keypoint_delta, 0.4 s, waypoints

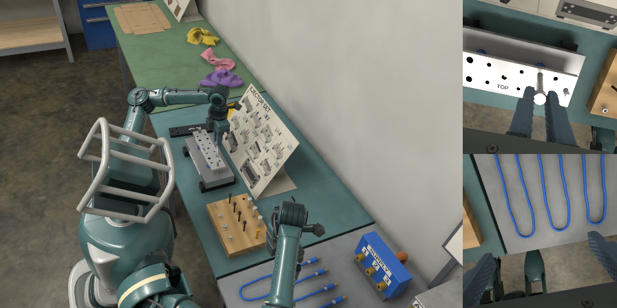R 173 893 532, 0 100 0, 40 0 -92, 110. L -7 941 1080, 0 100 1, 38 1 -93, 14. Base. Camera 1140, 3 68 73, 100 -5 0

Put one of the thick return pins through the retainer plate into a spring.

R500500500 L500531500494500513505500486 B500500500
